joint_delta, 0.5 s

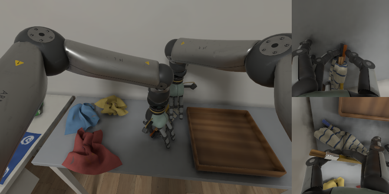R joints 109 1 -129 58 -67 36 -42, 662 -78 55, -1 0 -100, -99 -17 1, 0, tips 0 -8 129, 23 86 142, 0 9 131, -23 82 143. L joints 108 6 -115 92 -67 16 55, 516 -1 19, 0 1 -100, 51 86 1, 12, tips 0 22 144, 23 -78 145, 0 -8 145, -23 -77 145. Torso joints 618. Base. Camera 140 7 553, 75 7 -66, 9 -100 0

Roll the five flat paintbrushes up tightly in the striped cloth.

R500500500499500501500501t500502499i500505496m500495497r500500500 L498500499499501499500488t500494499i500500500m500511496r500500500
